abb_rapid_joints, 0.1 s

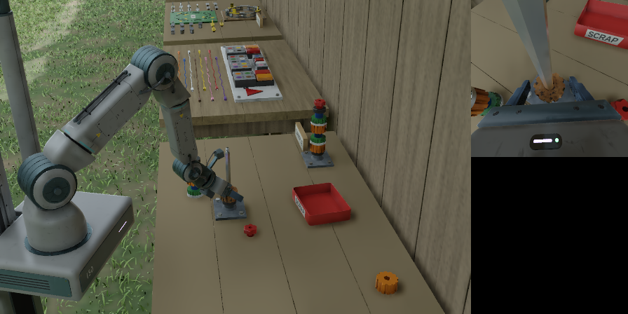R joints -50 51 7 119 5 -36 -8, 385 481 63, 41 60 -69, 82 -57 0, 80. Torso joints 592. Base. Camera 787 -1048 1006, -21 86 -46, 97 23 -3
MoveAbsJ [-50.3,50.9,6.6,118.9,4.5,-36.2,-7.8], vmax, fine, tool0;
g_MoveTo 80.2;
Set_torso [592.5];
Set_base [0.0,0.0,0.0];

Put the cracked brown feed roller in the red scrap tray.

MoveAbsJ [-50.3,51.0,6.6,118.8,4.6,-36.1,-7.8], vmax, fine, tool0;
g_MoveTo 40.2;
